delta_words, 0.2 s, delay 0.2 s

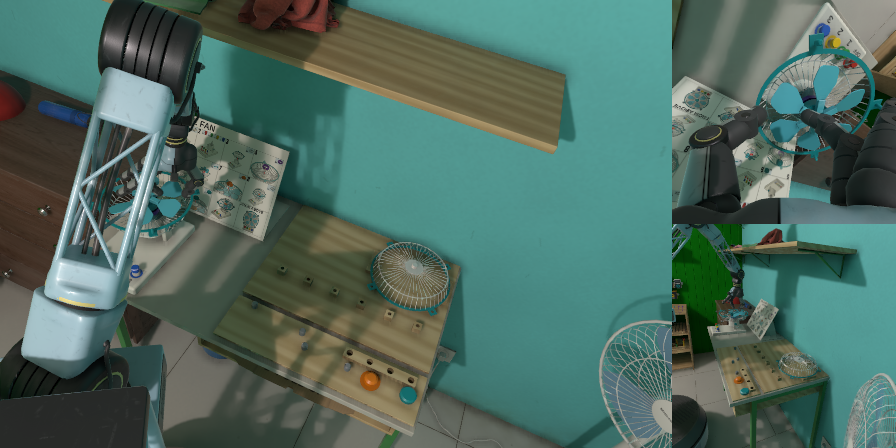R -318 911 962, -13 99 3, -97 -12 -19, 45, tips 0 -35 176, 30 125 157, 0 33 178, -30 123 159. Camera 1151, 10 71 70, 99 -14 0

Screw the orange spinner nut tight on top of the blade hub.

R right 110 down 4 near 76 tipnear 1 cw 4 tipright 1 open 1t500499500i500500500m500500500r500503497
